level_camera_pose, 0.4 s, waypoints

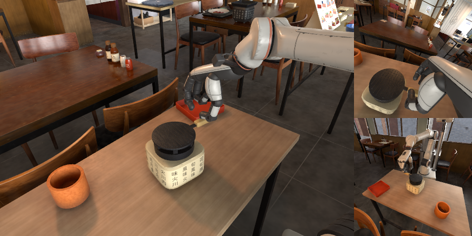R 46 408 603, -22 97 -12, -53 -2 85, 19, tips 24 38 154, 24 95 157, 9 62 105, -14 57 94, -31 55 85. Camera 585, -2 57 82, 100 3 0
R511602401478597488447498585019t500500500i500500500m500500500r500500500l500500500

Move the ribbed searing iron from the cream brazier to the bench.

R512613400478597489447498585019i500499500r499500500
